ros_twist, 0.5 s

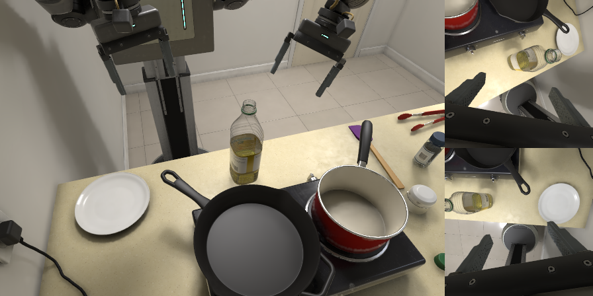R 543 -66 360, 10 10 -99, 27 -96 -7, 95. L 555 273 303, 14 -46 -88, -55 -77 32, 110. Camera 1037 -44 656, -66 18 -73, 27 96 -1

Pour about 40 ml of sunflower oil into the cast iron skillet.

right_twist: {linear: {x: 0.073, y: 0.017, z: -0.077}, angular: {x: 0.02, y: -0.15, z: 0.19}}
right_gripper: {position: 0.085}
left_twist: {linear: {x: 0.025, y: -0.010, z: -0.063}, angular: {x: -0.40, y: -0.32, z: -0.44}}
left_gripper: {position: 0.110}
